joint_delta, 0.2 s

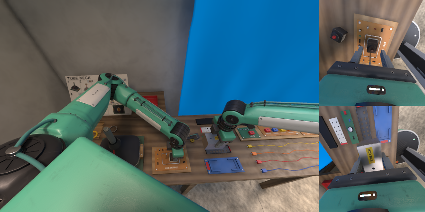R joints 101 25 -119 110 91 -64 -38, 502 -74 183, 0 0 -100, -86 -51 0, 56. L joints 73 31 -107 122 63 -77 37, 387 83 86, 0 1 -100, -86 -51 -1, 55. Torso joints 687. Base. Camera 127 37 727, 60 31 -73, 46 -89 0

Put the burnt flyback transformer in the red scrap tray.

R500500500500500500500490 L497501499498495503499500 B500500500
